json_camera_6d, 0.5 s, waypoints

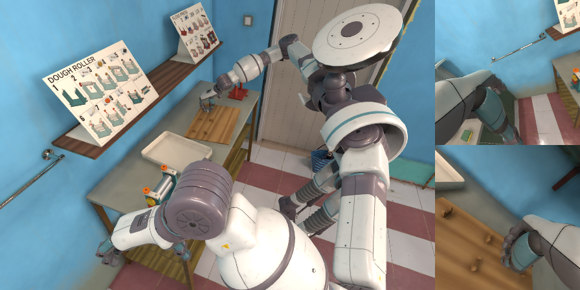R -68 -251 1665, 2 67 75, -95 -22 23, 14, tips 22 40 153, 34 75 154, 9 74 155. L -139 224 499, 0 74 67, 100 1 -1, 119, tips 21 14 152, 30 -130 154, 6 -130 154. Base. Camera 1796, 0 -75 -67
{"right": {"position": [-0.068, -0.251, 1.665], "rotation": [-0.318, 0.713, -0.625, -0.948, -0.221, 0.229], "gripper": 0.014, "thumb": [0.022, 0.040, 0.153], "index": [0.034, 0.075, 0.154], "middle": [0.009, 0.074, 0.155]}, "left": {"position": [-0.139, 0.224, 0.499], "rotation": [0.012, -0.667, 0.745, 1.000, 0.011, -0.006], "gripper": 0.119, "thumb": [0.021, 0.014, 0.152], "index": [0.030, -0.130, 0.154], "middle": [0.006, -0.130, 0.154]}, "base": [0.000, 0.000, 0.000]}

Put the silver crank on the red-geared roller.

{"right": {"position": [-0.093, -0.181, 1.558], "rotation": [-0.321, 0.469, -0.823, -0.944, -0.228, 0.239], "gripper": 0.000, "thumb": [0.023, 0.056, 0.148], "index": [0.032, 0.069, 0.152], "middle": [0.009, 0.065, 0.151]}, "left": {"position": [-0.140, 0.225, 0.499], "rotation": [0.012, -0.669, 0.744, 1.000, 0.011, -0.006], "gripper": 0.119, "thumb": [0.021, 0.014, 0.152], "index": [0.030, -0.130, 0.154], "middle": [0.006, -0.130, 0.154]}, "base": [0.000, 0.000, 0.000]}
